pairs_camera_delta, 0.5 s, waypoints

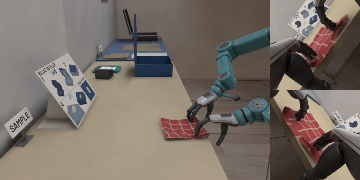R 297 136 1070, -21 92 33, -91 -5 -42, 75, tips 15 1 124, 21 92 126, 5 91 125. L 299 194 940, -38 87 33, 88 44 -17, 77, tips 15 -1 125, 21 -93 125, 4 -92 126. Base. Camera 503, -2 -94 -34

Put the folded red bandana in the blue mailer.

R: position x=+22 y=+25 z=-1 rotation rx=-0.5 ry=-7.0 rz=+33.1 grip=+1 thumb thumb_x=+0 thumb_y=+1 thumb_z=+0 index index_x=+0 index_y=+0 index_z=+0 middle middle_x=+0 middle_y=+0 middle_z=+0 | L: position x=+14 y=+17 z=-4 rotation rx=-1.1 ry=-4.2 rz=+23.9 grip=-1 thumb thumb_x=+0 thumb_y=-1 thumb_z=+0 index index_x=+0 index_y=+4 index_z=+0 middle middle_x=+0 middle_y=+0 middle_z=+0
